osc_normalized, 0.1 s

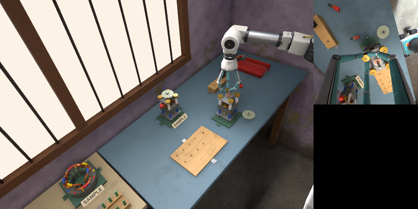R 596 -353 170, 0 0 -100, -57 82 0, 18, tips 0 -14 198, 14 4 198, -12 12 199. Base. Camera 95 497 1004, 59 -43 -68, -69 -71 -15

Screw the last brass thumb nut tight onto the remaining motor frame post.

[0.000, 0.000, 0.000, 0.001, 0.000, -0.097, 0.81, 0.000, 0.000, 0.000, 0.000, 0.000, 0.000, 0.000, 0.000, 0.000, 0.000, 0.000, 0.000]
